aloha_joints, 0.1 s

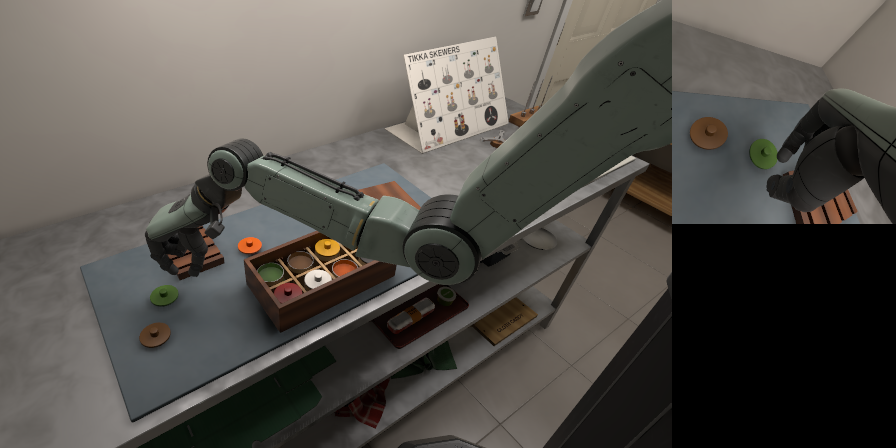R joints 4 20 79 12 -65 -20, 705 9 95, -2 0 -100, 97 24 -1, 8, tips 19 37 148, 21 76 150, 8 52 89, -14 48 80. Torso joints 825. Base. Camera 255 468 704, 24 -73 -64, -93 -35 5
[0.079, 0.345, 1.381, 0.215, -1.131, -0.354, 0.07, 0.019, 0.037, 0.148, 0.021, 0.076, 0.150, 0.008, 0.052, 0.089, -0.014, 0.048, 0.080, 0.825, 0.000, 0.000, 0.000]

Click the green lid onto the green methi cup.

[0.040, 0.431, 1.198, 0.188, -1.010, -0.307, 0.07, 0.019, 0.037, 0.148, 0.020, 0.075, 0.150, 0.008, 0.053, 0.089, -0.014, 0.048, 0.080, 0.825, 0.000, 0.000, 0.000]
